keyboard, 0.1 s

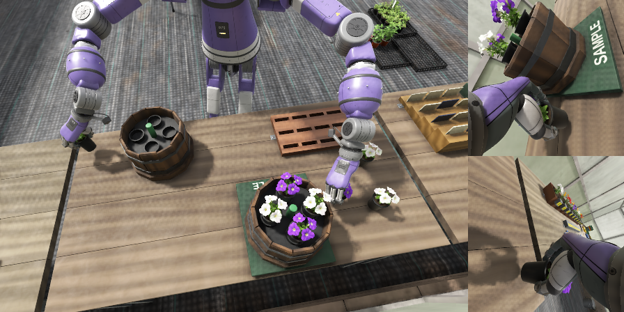R -619 756 534, -28 93 25, -66 0 -75, 47, tips 16 14 124, 21 74 125, 4 78 125, -12 69 122. L 324 755 305, 28 93 -25, 66 0 75, 47, tips 15 -13 124, 21 -74 126, 4 -76 126, -12 -71 121. Base. Camera 838, -2 86 51, 100 3 0

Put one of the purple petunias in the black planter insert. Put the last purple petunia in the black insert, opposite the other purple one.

R> a1 r1 x15 index -1 -1 0 L> x14
